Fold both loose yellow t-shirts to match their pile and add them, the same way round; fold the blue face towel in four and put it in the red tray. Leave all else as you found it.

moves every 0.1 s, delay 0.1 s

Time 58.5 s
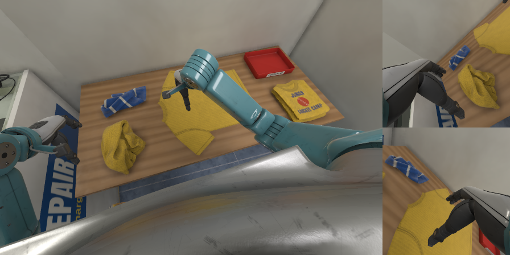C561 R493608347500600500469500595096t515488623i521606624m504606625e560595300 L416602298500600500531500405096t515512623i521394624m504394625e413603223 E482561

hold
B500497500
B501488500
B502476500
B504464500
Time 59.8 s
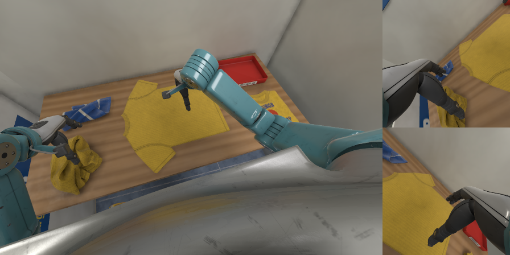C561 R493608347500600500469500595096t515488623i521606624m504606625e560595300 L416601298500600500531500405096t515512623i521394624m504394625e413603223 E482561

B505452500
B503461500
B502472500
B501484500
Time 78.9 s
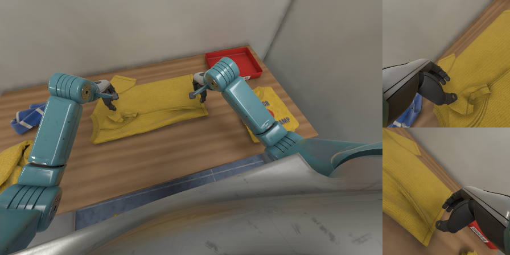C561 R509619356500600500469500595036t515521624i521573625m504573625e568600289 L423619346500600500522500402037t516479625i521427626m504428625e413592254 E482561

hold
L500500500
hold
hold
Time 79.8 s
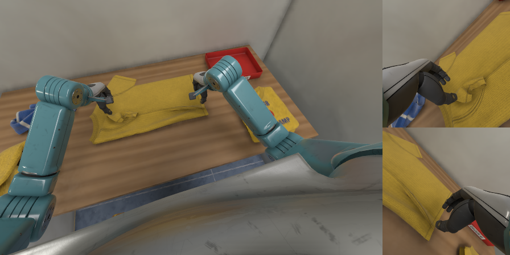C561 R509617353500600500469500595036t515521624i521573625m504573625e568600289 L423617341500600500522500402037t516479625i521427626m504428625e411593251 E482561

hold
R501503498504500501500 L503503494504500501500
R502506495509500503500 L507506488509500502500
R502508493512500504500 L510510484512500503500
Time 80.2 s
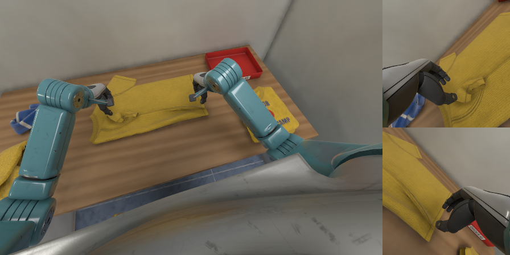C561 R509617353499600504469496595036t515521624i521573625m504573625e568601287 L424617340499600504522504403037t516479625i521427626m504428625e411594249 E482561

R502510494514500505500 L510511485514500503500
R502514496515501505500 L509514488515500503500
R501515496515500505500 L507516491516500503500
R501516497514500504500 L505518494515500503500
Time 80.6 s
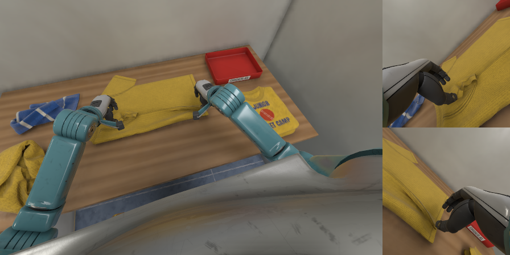C561 R510623351491596527471472591036t515521624i521573625m504573625e576604273 L427623335494596527521528406037t516479625i521427626m504428625e413601231 E482561

R501516498512500504500 L503518497512500503500
R499516500509500503500 L501518501508500502500
R499515502506500502500 L500516503506500501500
R499509502 L499510502
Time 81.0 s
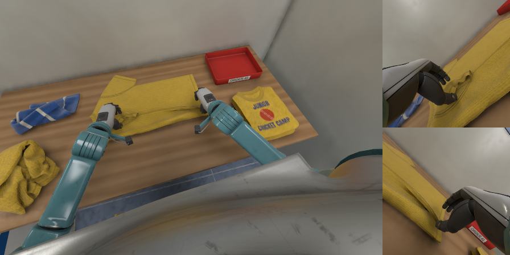C561 R509628352488591539472459587036t515521624i521573625m504573625e578605265 L428629335492592539520540411037t516479625i521427626m504428625e416603224 E482561

R500503501 L500504501
hold
hold
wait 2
R499500502 L498499505
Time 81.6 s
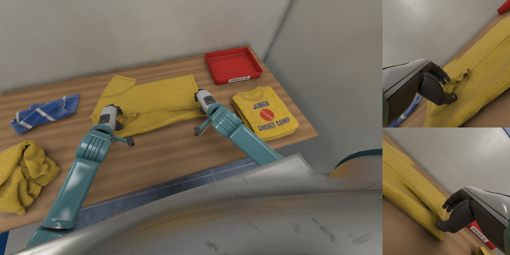C561 R509630352487591540472458586036t515521624i521573625m504573625e578605264 L428631335491591541520542411037t516479625i521427626m504428625e418604223 E482561

R499501505 L497499510
R498502507 L496500513
R498501507 L496500513e496497513
R497501507 L495499514
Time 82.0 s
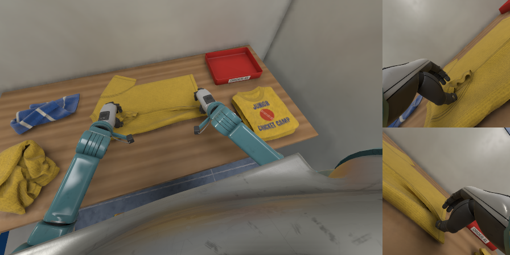C561 R509630354487591540472458586036t515521624i521573625m504573625e576606266 L427631339492591541520542411037t516479625i521427626m504428625e417603228 E482561

R497501508 L495499516
R497501509 L495499517
R498501509 L495499518
R497501509 L495498518
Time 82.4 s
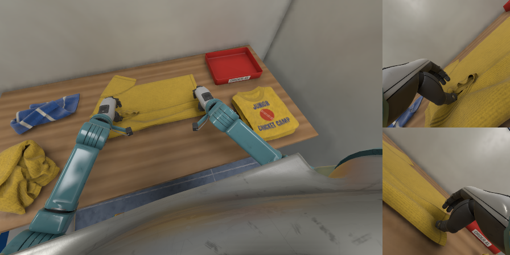C561 R508631358487591540472458586036t515521624i521573625m504573625e575605269 L425631346491591541520542411037t516479625i521427626m504428625e417602235 E482561

R497500509 L495498518
R497500509 L494498519
R497499510 L493498520
R496500511 L493499522
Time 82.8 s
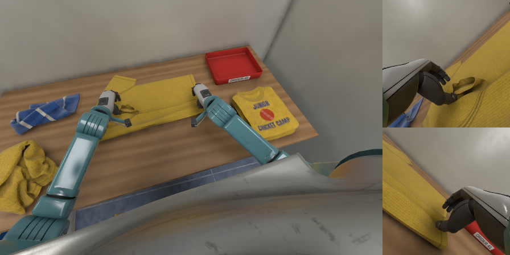C561 R506631362487591540472458586036t515521624i521573625m504573625e573605272 L422630354492591541520542411037t516479625i521427626m504428625e417600242 E482561

R496500511 L493500522
R497500509 L494499518
R498499506 L495498512
R499496503e502498506 L498496505
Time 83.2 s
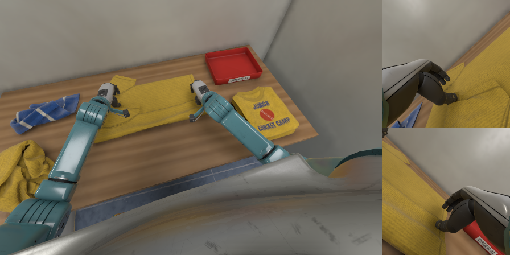C561 R505631365487591540472458586036t515521624i521573625m504573625e571605275 L420630362491591541520542411037t516479625i521427626m504428625e417597248 E482561

R499493500 L499492501
R498488499 L499487498
R498484499 L498484497
R498482500 L498483497
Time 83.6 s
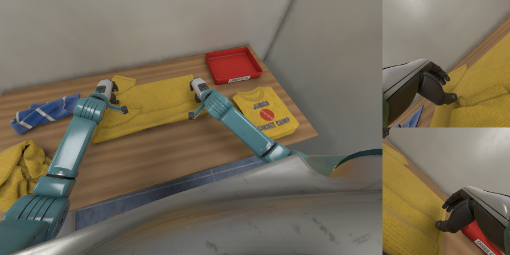C561 R504627366487591540472458586036t515521624i521573625m504573625e571604277 L419625363492591541520542411037t516479625i521427626m504428625e415596249 E482561

R498484500 L499485497
R499490499 L499491498
L500497499
R500500500
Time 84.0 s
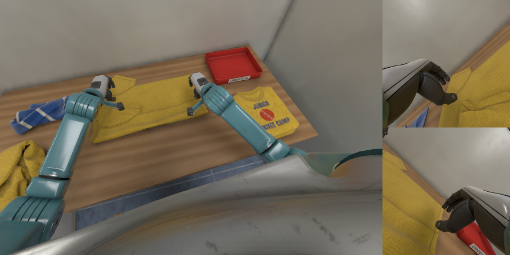C561 R504621366487591540472458586036t515521624i521573625m504573625e571604278 L418620362492591541520542411037t516479625i521427626m504428625e414596249 E482561

hold
L500500498499500500500
R499500497496500499500 L499500488496499499500
R499500494491500497500 L498500476492499498500e487499489
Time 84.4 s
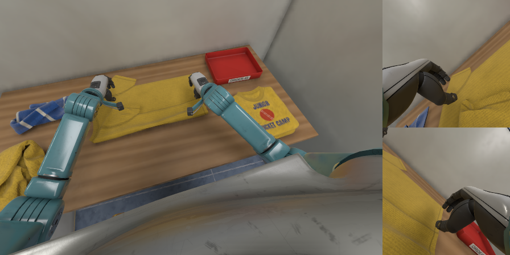C561 R504622365488592538472460587036t515521624i521573625m504573625e571604279 L419620360492592539521540411037t516479625i521427626m504428625e413596248 E482561

R498500492488500496500 L498502468488499497500
R498502490487500496500 L498503465486499497500
R498503489486500495500 L498504464485499497500
R498504488485500495500 L497506464484499496500
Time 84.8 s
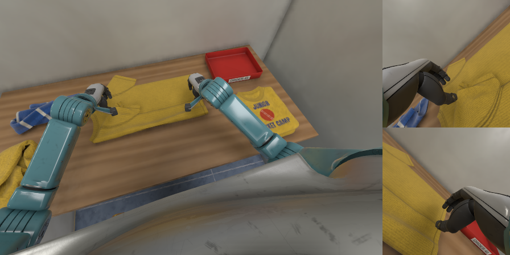C561 R503623360494598521470478593036t515521624i521573625m504573625e568603283 L418622345495598521524521405037t516479625i521427626m504428625e407595242 E482561

R498505488486500495500 L497508465485498496500
R498508489487500496500 L497511468487498497500
R499513489490500497500 L498514472490498498500
R499515491494500498500 L498515478494499498500
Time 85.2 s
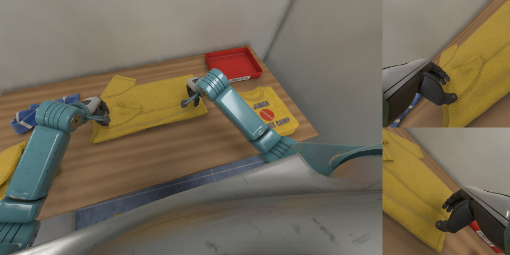C561 R503626355499600503469497595036t515521624i521573625m504573625e564602286 L417626330499600503527503404037t516479625i521427626m504428625e404595237 E482561

R499511494 L500511487497499499500
L500504496
hold
R500500500
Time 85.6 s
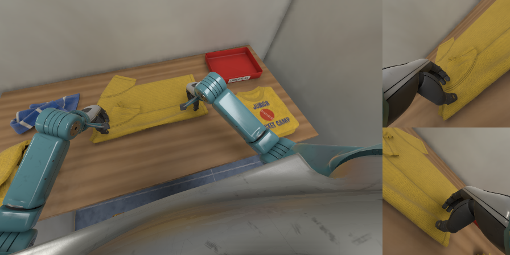C561 R503629353500600500469500595036t515521624i521573625m504573625e564602285 L417629327500600500528500404037t516479625i521427626m504428625e404596234 E482561

R500501500 L500501500
R500504500 L500504500
R500508500 L500508500
R500510500 L500510500
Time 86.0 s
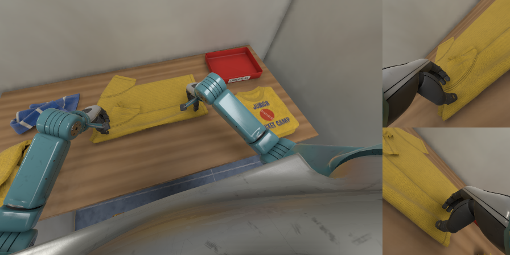C561 R503630353500600500469500595036t515521624i521573625m504573625e564602285 L417630327500600500528500404037t516479625i521427626m504428625e404596234 E482561

R500511499 L500511500
R500510500 L500511500
R500509500 L500509500
R500506500 L500506500
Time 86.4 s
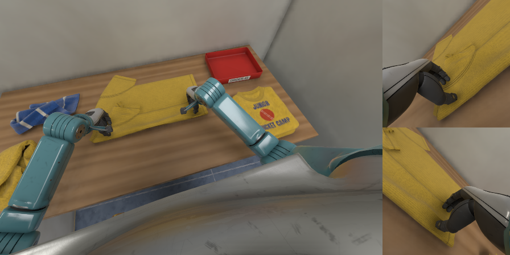C561 R502635353500600500469500595036t515521624i521573625m504573625e564603284 L417635327500600500527500404037t516479625i521427626m504428625e405597233 E482561

hold
Li500500499
hold
Lt499499500
R502502496t500499500 L502502495m500499501
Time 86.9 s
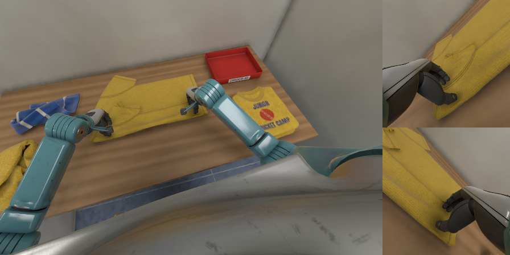C561 R502635353500600501469499595036t515521624i521572625m504573625e564603284 L417635327500600500527500404037t515479625i521427625m504428625e406597233 E482561

R503502491m500499500 L503502490
R505502486 L504503486
R506502483e511502491 L505503484i501501500
R506502483 L506503482t500501500
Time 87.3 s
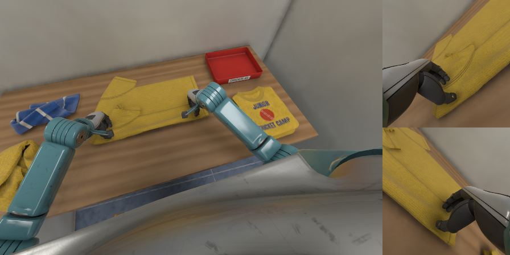C561 R504635349500600501469499595036t515522624i521573625m504572625e567604280 L418635323500600501527501404036t515477624i521427625m504427626e405598229 E482561

R506502483499500500500 L505503482t500502500i500501501
R505502484 L505503484i500501501m501501500
R505502487m500500501 L504503486
R503502492t500498501 L503503490t500502500
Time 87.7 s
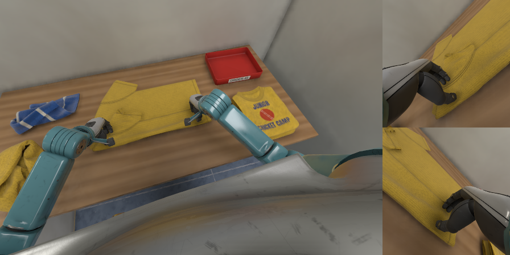C561 R506635342500600500469499595036t515522624i521573625m504572625e570605276 L420635317500600501528501404036t515478624i522427626m505427626e405598223 E482561

Lt500502500
Lt500502500
Lm499501500
Rt499498500 Lt500502500i499501499
Rm500500499
R502503495 L501503495
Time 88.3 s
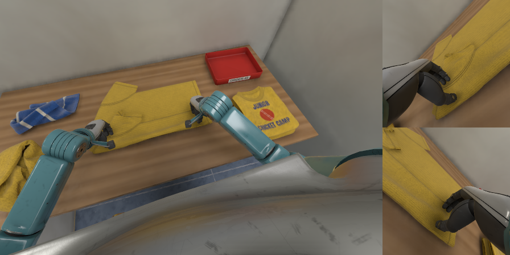C561 R506635342500600500469500595036t515521625i521573625m504573626e570605276 L421635316500600501528501404036t515479624i521428625m504428625e405598223 E482561

R504503489 L503502489t501501500
R506502483t500498500 L505502483
R507502480 L506502480e496497484
R508502478i500499500 L507502478m500500499
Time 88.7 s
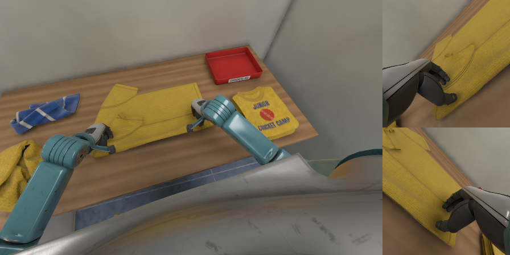C561 R508635336500600500469499595036t515521624i521573625m504573625e573605271 L422635310500600501528501404036t516479624i521428625m504428625e404598218 E482561

R508502476 L508502476
R508502475t500498500 L508502475t500501501
R508502476 L507502475
R508502477 L507502476t500496500i500502500m500501501
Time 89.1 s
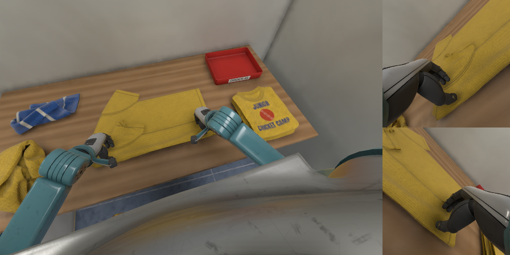C561 R511635328500600500469499595037t515521624i521572625m504573625e577605266 L425635301500600501528501404036t516479624i521428625m504428624e404597211 E482561

R508502477 L507502477t500493498i500505499m500502500
R507502479m500499500 L506502479t500495499i500504500
R506502482m500499501 L506502482t500499500m500502500
R504502487 L504501488t500502501i500500501
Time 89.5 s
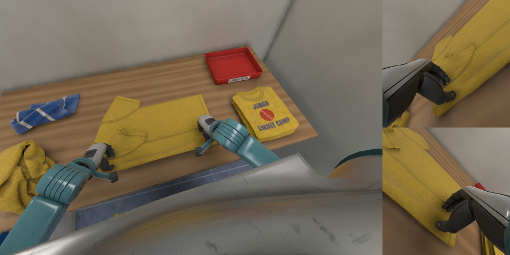C561 R514635318500600500469499595037t515521624i521572625m504572625e582605257 L428635292500600501528501404027t516473623i521431625m504430624e404596202 E482561

L502501494
R501502498i499500500 Li500501500
Lm500501500
Rt501499500
R500497500t500504500i500496500m500496500 L499497500t500498500i500503499m500502500
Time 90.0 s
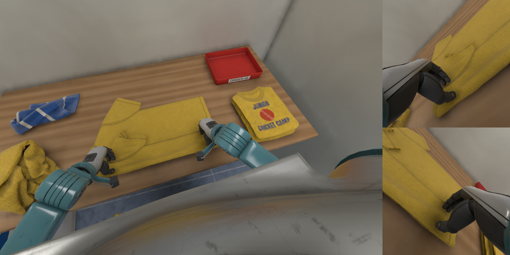C561 R514635317500600500469499595037t515521624i520572625m504572626e583604256 L429635291500600501528501404028t516474624i521431625m504430625e404595201 E482561

R500486502t501510499i500494499m500496499 L499486502t500494499i500505499m500503500
R499479506t502521495i500486497m500492497 L498479507t500493499i500505499m500503500
R498482510t502527492i500483495m500490497 L497480512t499503501i500498501m500500501
R497488514t499495501i501503501m500501501 L496485520
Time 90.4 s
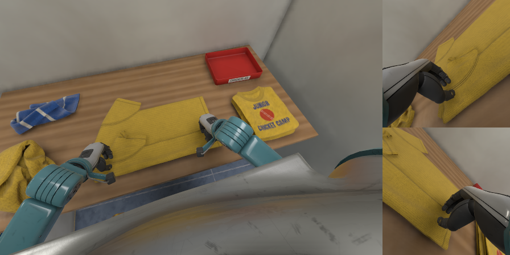C561 R514628319500600500469500595006t517540620i520559623m504564623e580605259 L428628293500600500528500404020t516469623i521435625m504433625e403596205 E482561

R497491520e493500521 L496487529m500499500
R497493526 L497489538t500502500
R498495522 L498492532
R499498510 L499497515
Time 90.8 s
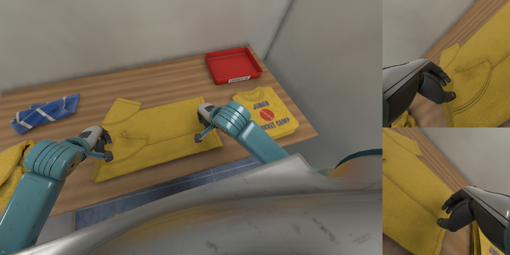C561 R513625328500600500469500595026t515527624i521568625m504568625e577605268 L427624306500600500528500404028t515475624i521432626m504432625e404598219 E482561

hold
L500500499
hold
R500500501 L500500502
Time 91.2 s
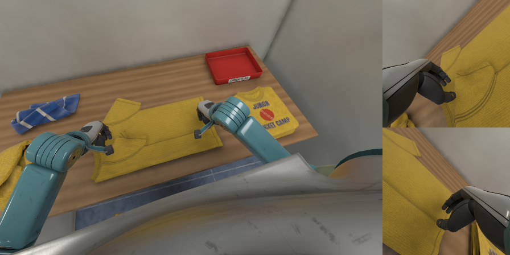C561 R513625328500600500469500595027t515526624i521568625m504568625e577605268 L427624307500600500528500404028t515475624i521432626m504432625e404598220 E482561

R500500508 L500500511
R500500517 L499499522
R499501524 L498499532
R499501527 L498500537
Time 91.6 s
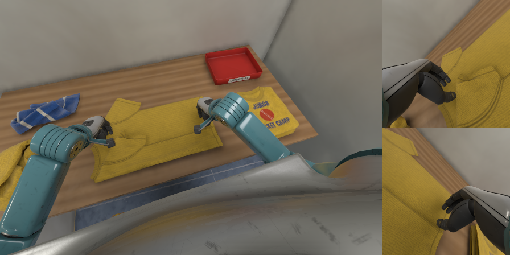C561 R513625333500600500469500595027t515526624i521568625m504568625e576605271 L426623313500600500528500404028t515475624i521432626m504432625e405598224 E482561

R498501528 L497500540
R498502529 L496499542
R498503530 L495500543
R498503529 L495501543
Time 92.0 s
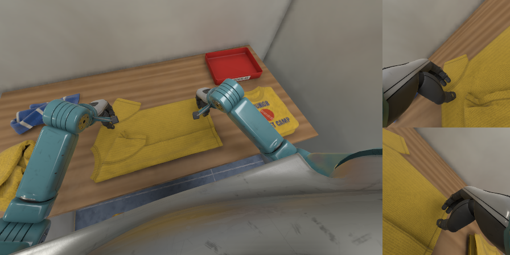C561 R512626347500600500469500595027t515526624i521568625m504568625e572603280 L425623333500600499528499404028t515475624i521432626m504432625e410596243 E482561

R498504527 L494504543
R498506526 L493508542501501500500
R497507524 L493511539
R497508521 L493514536
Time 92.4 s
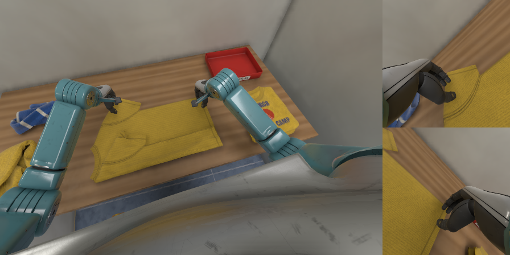C561 R511629358500600500469500595027t515526624i521568625m504568625e569601286 L422626350501600499527499404028t515475624i521432626m504432625e414591257 E482561

R498508518 L493514532
R498507515 L494513527501501501500
R499504509 L496508516
L498504506
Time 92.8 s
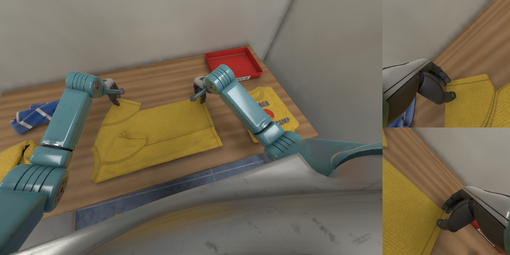C561 R510631364500600500469500595027t515526624i521568625m504568625e567600289 L420631361500600500525500403028t515475624i521432626m504432625e418586265 E482561

hold
hold
hold
hold
hold
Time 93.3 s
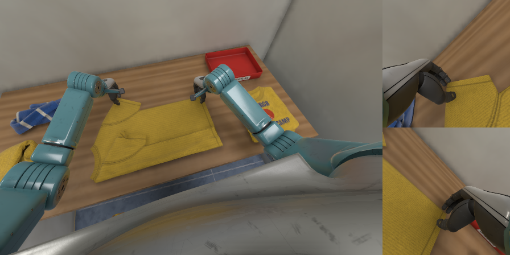C561 R510631364500600500469500595027t515526624i521568625m504568625e567600290 L420632362500600500526500403028t515475624i521432626m504432625e418586266 E482561

R501500500
hold
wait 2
R500503500 L500503500
R500506500 L500506500
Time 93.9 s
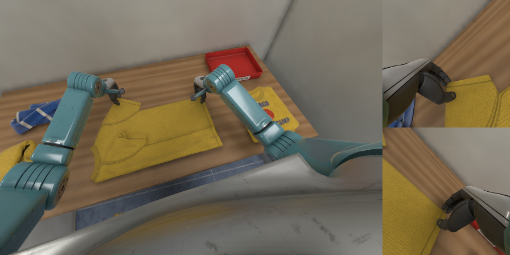C561 R510631364500600500469500595027t515526624i521568625m504568625e567600290 L420632362500600500526500403028t515475624i521432626m504432625e418586266 E482561

R500508500 L501507500
R500508500 L501507500
R500508500 L500507500
R499507500 L500507500
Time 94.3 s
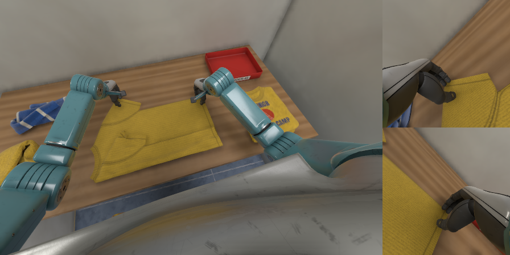C561 R510635364500600500469500595027t515526624i521568625m504568625e567600289 L420635362500600500526500403028t515475624i521432626m504432625e418587266 E482561

L500505500
R500502499
Li501499500
Rt500499501m500501500
Rt500502501i500498500m500497500 Lt500497500i501503500m500502500
R500502498t500504500i500496500m500495500 L501503498t500495500i500505500m500505500
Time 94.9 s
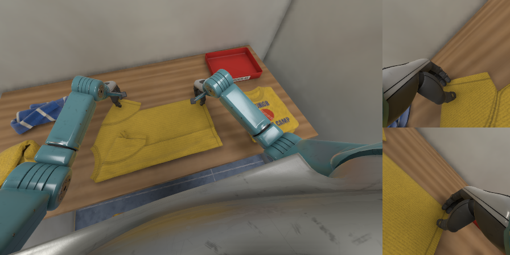C561 R510636364500600500469500595027t515526624i521568625m504568625e567601289 L420635362500600501526501403028t515475624i521432625m504432625e419587266 E482561

R501503497t500505500i500496500 L501503496
R502503496t501505500i500496500m500495500 L501503495t500495500i500505500m500505500
R502502496t501505500i500496500m500495500 L501503495t500496500i500505500m500505500
R502503496t501505500i500496500m500495500 L501503495t500496500i500505500m500505500
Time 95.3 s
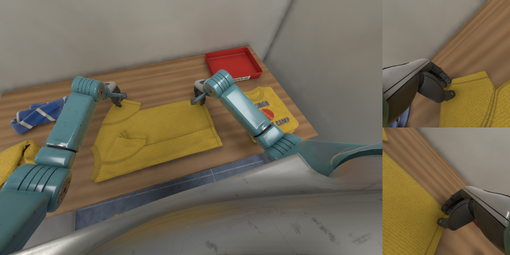C561 R510636363500600500469500595016t515531624i521563625m504562625e567601288 L420635361500600501525501403016t515469624i521438625m504438625e418588264 E482561

R502503496t500504500i500495500m500495500 L501503495t500496500i500505500m500505500
R502502495t500504500i500495500m500495500 L500503495t500496500i500505500m500505500
R501503496t500504500i500495500m500495500 L500503495t500496500i500506500m500505500
R501503496t500504500i500495500m500495500 L501503495t500496500i500506500m500505500
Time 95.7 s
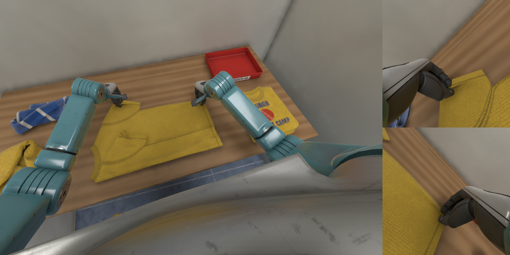C561 R511636361500600500469500595005t515536624i521557625m504556625e568601286 L420635359500600501525501403005t515464624i521444626m504444625e418589263 E482561

R502503495t500504500i500495500m500495500 L501503495t500496500i500506499m500505500
Rt500505500i500494500m500495500 Lt500496500i500507499m500505500
Rt500506500i500493499m500494500 Lt500495500m500506500
Rt500503499m500494499 Lt500493500i499502500
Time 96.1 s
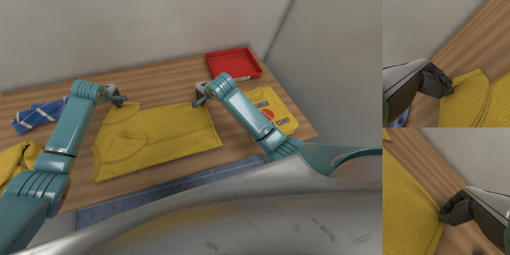C561 R511635360500600501469499595000t515537625i522554627m504552626e569602286 L421635358500600501526501403000t515462625i522448626m504450626e418589262 E482561

Rt502518494i498488496m501493497 Lt501491498i499506498m500503499
R501504499t503532486i497480491m501489493 Lt503477491i498517493m501507496
Rt505542478i497474486m501486491 Lt505465482i497526487m501511493
Rt506541479 L500503499t505461478i497528485m501511493
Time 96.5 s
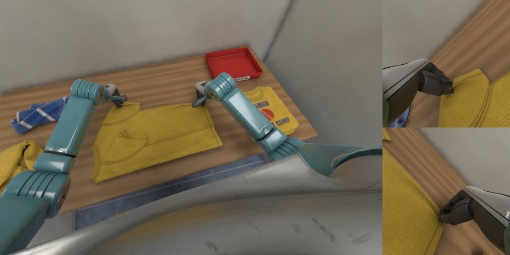C561 R511635360500600501469499595000t514537626i521551626m503551627e569602286 L421635358500600501525501403000t514461626i521448626m504455624e418589262 E482561

R501502499 L500498498t506461479
R500500499 L501491497
R500498500m499485492 L501484496m500507496
R500495500 L501480494i496528485
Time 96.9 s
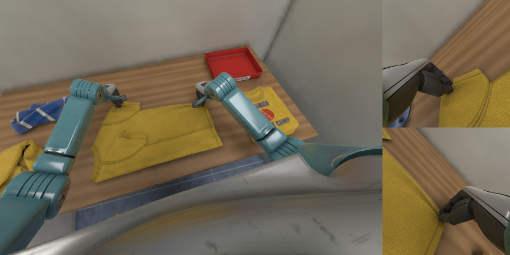C561 R511635360500600500469500595000t515538626i521550626m506551626e569602285 L421634357500600500526500403000t515459625i522448626m505458622e417590261 E482561

R500494500 L502480492e491498496
R500494500i497475487 L503480491
R501494500 L504481489
R501495499 L504482487
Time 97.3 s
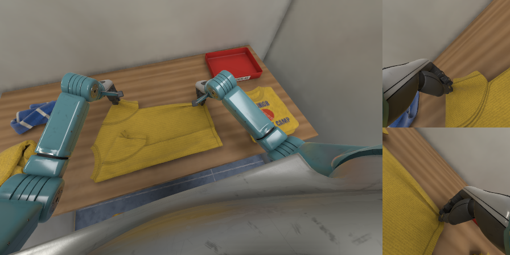C561 R511633360500600500469500595000t515538626i521550626m505550626e569601286 L422624354500600500526501403000t515457624i523447626m505458623e414589259 E482561

R501495498 L505483485
R500496497 L505484483
R501496497 L505485482
R501497496 L505487482
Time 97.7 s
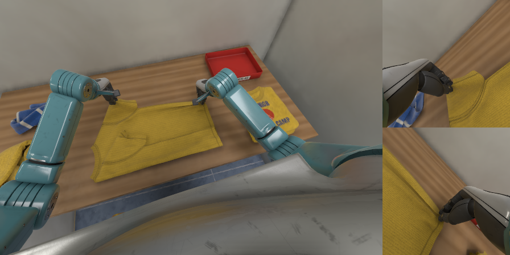C561 R512631359500600500469500595000t515538626i522550626m505548625e569601286 L424617347500600501526501403000t515457624i523447626m505458623e411591255 E482561

R501497496 L505490483
R501498497 L505492485
L503495490
hold
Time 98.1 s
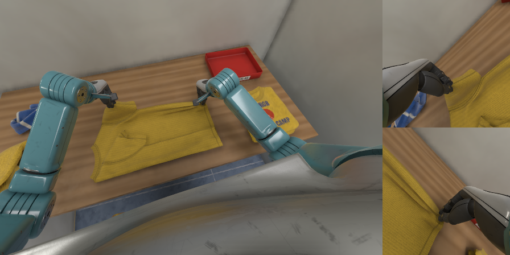C561 R512630358500600500469500595000t515538626i522550626m505548625e570601285 L426613340500600501526501403000t515457624i523447626m505458623e410592252 E482561

R500500500
hold
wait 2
L501500499
R500500498 L503500493
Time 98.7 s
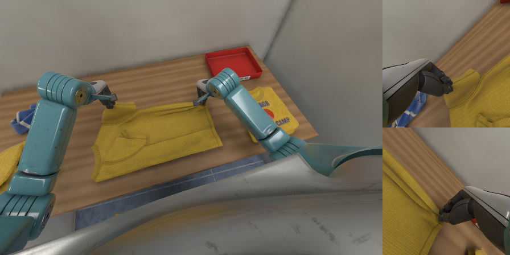C561 R512630358500600500469500595000t515538626i522550626m505548625e570601285 L426613340500600500526500403000t515457624i523447626m505458623e410592252 E482561

R501500497 L504501486
R501500496 L505501481
R501501495 L506502480
R501501495 L507503478
